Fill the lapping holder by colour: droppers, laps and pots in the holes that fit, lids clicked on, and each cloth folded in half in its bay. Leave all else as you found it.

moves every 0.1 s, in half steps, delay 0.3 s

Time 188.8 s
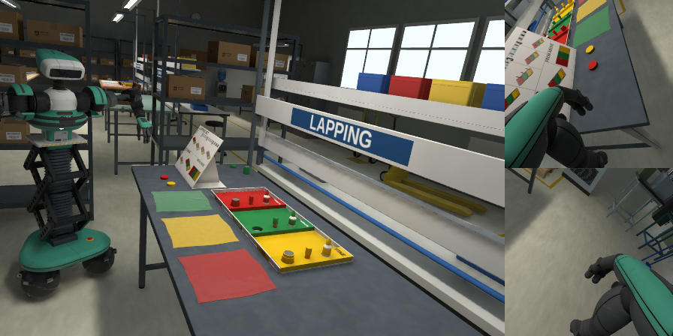C517 R225625623500600500525500403067t515506624i524588626m506588625r490541566l478539559e137580679 L349625771501600500430500572066t515494624i524413625m506413625r490460566l479461559e306570871

B482520481
B485516483
B488513486
B490510489
B493507493
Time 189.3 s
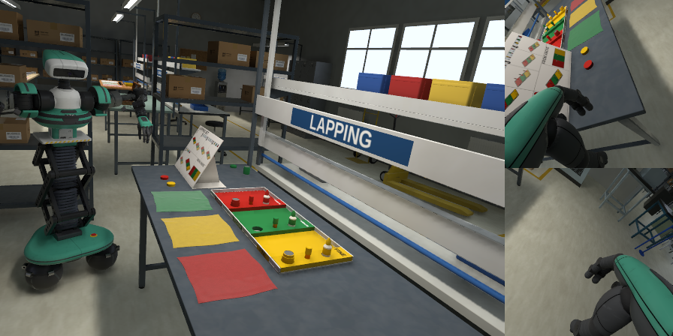C517 R212625640500600500517500401067t515506624i524588626m506588625r490541566l478539559e130580701 L347625777501600500436500577066t515494624i524413625m506413625r490460566l479461559e313570879

hold
hold
hold
hold
hold
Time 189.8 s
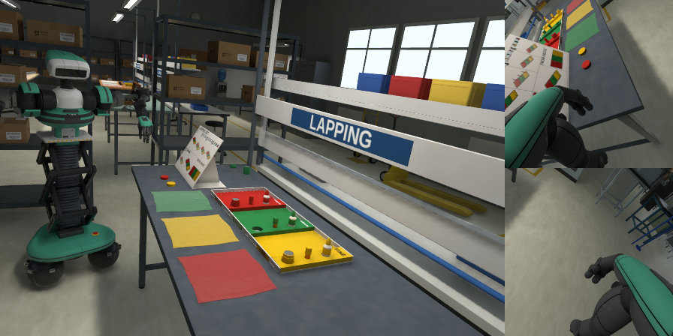C517 R208625645500600500514500401067t515506624i524588626m506588625r490541566l478539559e128580707 L347625779501600500439501579066t515494624i524413625m506413625r490460566l479461559e315570881

hold
hold
B499503499
B497507497
B493514495
